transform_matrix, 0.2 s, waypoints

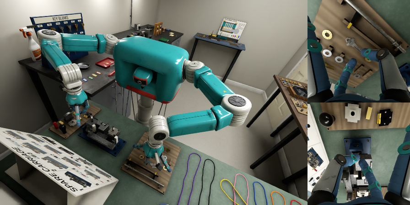R 446 -158 136, 0 0 -100, -67 74 0, 2, tips 0 -7 123, 96 0 109, 0 9 123, -96 0 109. L 462 248 69, 0 0 -100, 99 -14 0, 16, tips 0 15 123, 94 0 111, 0 -14 123, -94 0 111. Base. Camera 777 318 661, -73 -24 -64, -41 90 14
right matrix: -0.740 -0.673 -0.004 0.446 -0.673 0.740 0.002 -0.158 0.001 0.004 -1.000 0.136; gripper: 0.002; thumb: 0.000 -0.007 0.123; index: 0.096 0.000 0.109; middle: 0.000 0.009 0.123; ring: -0.096 0.000 0.109
left matrix: 0.138 0.990 0.004 0.462 0.990 -0.138 -0.002 0.248 -0.001 0.005 -1.000 0.069; gripper: 0.016; thumb: 0.000 0.015 0.123; index: 0.094 0.000 0.111; middle: 0.000 -0.014 0.123; ring: -0.094 0.000 0.111
base: 0.000 0.000 0.000

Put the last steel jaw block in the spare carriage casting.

right matrix: -0.740 -0.673 -0.004 0.446 -0.673 0.740 0.002 -0.160 0.001 0.004 -1.000 0.139; gripper: 0.007; thumb: 0.000 -0.014 0.123; index: 0.097 0.000 0.108; middle: 0.000 0.015 0.123; ring: -0.097 0.000 0.109
left matrix: 0.138 0.990 0.004 0.462 0.990 -0.138 -0.001 0.248 -0.001 0.005 -1.000 0.069; index: 0.096 0.000 0.108; middle: 0.000 -0.015 0.123; ring: -0.096 0.000 0.108
